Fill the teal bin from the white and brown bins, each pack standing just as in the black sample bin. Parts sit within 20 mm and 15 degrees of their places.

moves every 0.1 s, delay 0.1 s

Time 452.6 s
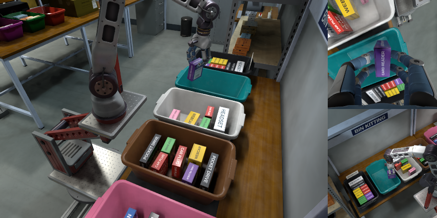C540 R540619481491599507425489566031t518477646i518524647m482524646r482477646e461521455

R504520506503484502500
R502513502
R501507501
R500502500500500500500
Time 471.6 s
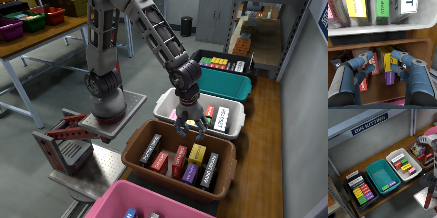C540 R523642378515599498589485456040t518472647i518528646m482528646r482472646e455521425

R493504441501501508500
R493506447501501508500
R495509459500500506500
R497510473500500504500
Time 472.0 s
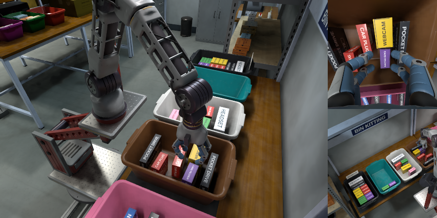C540 R520643354504600500589496455040t518472647i518528646m482528646r482472646e463528411

R498508487500500502500
R499506495
R500503499
hold
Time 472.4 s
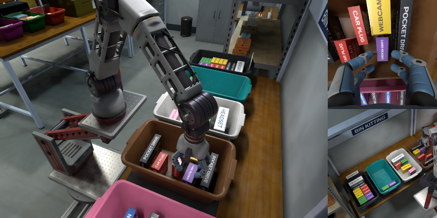C540 R518647347500600501589500455040t518472647i518528646m482528646r482472646e466531405

hold
hold
R500507500t500498500i500502500m500502500r500498500
R500513500500500501500
R500518500
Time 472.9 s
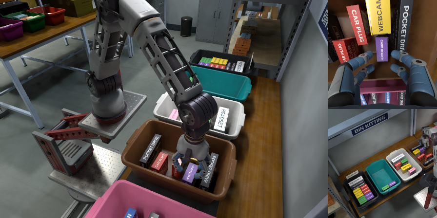C540 R518648346500600500589500455040t518472647i518528646m482528646r482472646e466532404

R500517501
R500517501
R500514500
R500512500
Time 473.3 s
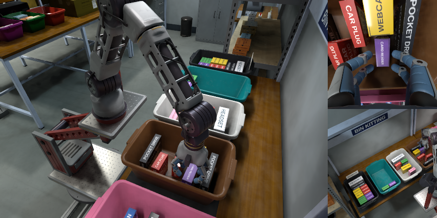C540 R518655347499600500589501455043t518470647i518530646m482530646r482471646e469534402

R499509500
R500506500
hold
hold
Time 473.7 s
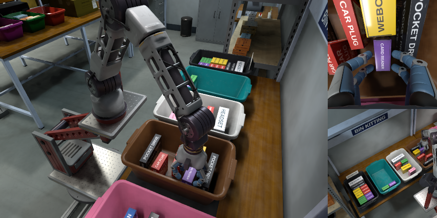C540 R518659347499600500589501455043t518470647i518529646m482530646r482471646e470536400

hold
Rt500503500i500497500m500497500r500503500
Rt500505500i500496500m500496500r500505500
Rt500505500
Rt500505500i500496500m500496500r500505500
